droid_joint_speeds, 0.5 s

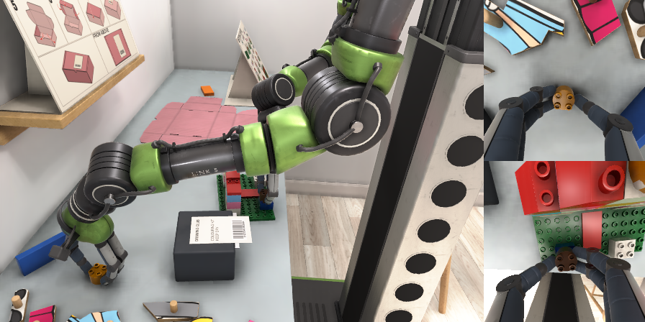R joints -49 -23 104 33 -57 117, 218 9 793, 4 -2 -100, 16 -99 2, 22, tips 0 -19 143, 12 21 145, -12 19 145. L joints 7 3 76 19 -42 150, 528 251 770, 0 0 -100, 98 -22 0, 25, tips 0 22 145, 12 -21 147, -12 -20 146. Torso joints 729. Base. Camera 254 698 1281, 3 -86 -50, -100 -6 3

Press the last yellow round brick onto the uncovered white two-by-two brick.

[0.02, -0.02, 0.07, -0.01, -0.05, 0.02, 0.95, 0.000, 0.007, -0.006, 0.000, -0.007, -0.004, 0.000, -0.007, -0.003, 0.00, 0.00, 0.01, 0.00, 0.00, 0.00, 0.92, 0.000, 0.000, 0.000, 0.000, 0.000, 0.000, 0.000, 0.000, 0.000, 0.000, 0.000, 0.000, 0.000]
